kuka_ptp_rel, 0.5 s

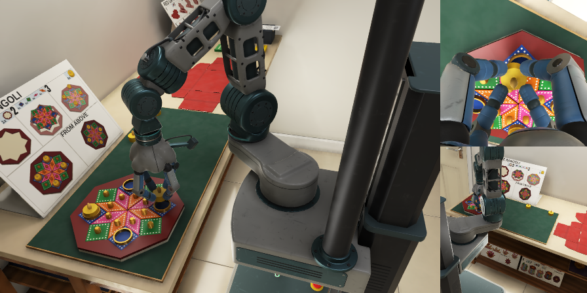R joints 39 -86 -1 133 0 47 -23, 371 91 73, 0 -1 -100, 34 94 0, 31, tips 0 -25 157, 25 0 157, 0 25 157, -25 0 157. Torso joints 528. Base. Camera 7 636 665, 27 -76 -59, -95 -31 -4

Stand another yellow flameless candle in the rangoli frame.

PTP_REL {A1 -0.97, A2 -0.82, A3 0.92, A4 0.84, A5 0.01, A6 -1.78, A7 1.78}
GRIP(16.1)
